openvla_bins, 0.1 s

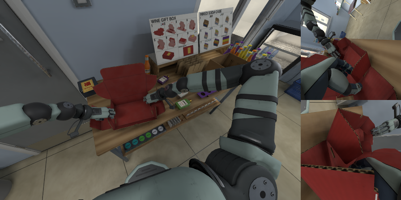R 6 4 661, -3 8 100, -97 23 -5, 1, tips 18 45 99, 20 55 105, 3 62 105, -10 62 103. L -235 98 544, -8 38 92, -96 22 -17, 37, tips 13 -15 104, 18 -64 105, 3 -66 105, -10 -68 102. Base. Camera 1368, 0 -62 -79

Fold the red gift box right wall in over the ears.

128 128 128 128 128 128 1 128 128 128 128 128 128 128 128 128 128 128 128 128 128 127 127 127 127 114 128 128 128 128 128 128 128 129 128 128 128 128 128 128 128
